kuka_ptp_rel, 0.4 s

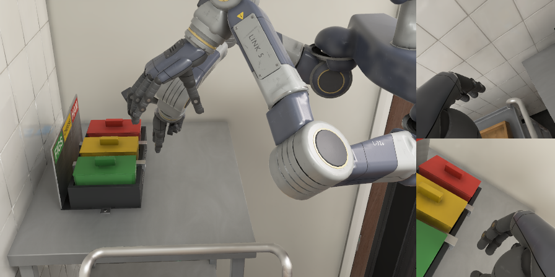R joints 23 108 -106 81 84 -108 153, 529 -224 165, 16 -7 -99, -14 -99 4, 29, tips 15 25 125, 23 69 126, 7 69 125, -10 40 64, -21 39 58. L joints 14 107 -54 75 63 -110 52, 535 50 390, 0 0 -100, -100 0 0, 96, tips 15 12 123, 21 -106 124, 4 -106 125, -13 -107 122, -28 -104 102. Torso joints 575. Base. Camera 623 802 754, -19 -85 -49, -98 20 2

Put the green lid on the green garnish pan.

R: PTP_REL {A1 0.92, A2 0.22, A3 0.53, A4 3.05, A5 0.66, A6 -0.44, A7 2.24}
R: GRIP(29.2)
R: SET_ring({ring_x 0.0, ring_y 0.0, ring_z 1.0})
R: SET_little({little_x 0.3, little_y -0.2, little_z 1.8})
L: PTP_REL {A1 0.08, A2 -0.06, A3 0.02, A4 0.13, A5 0.01, A6 0.00, A7 0.04}
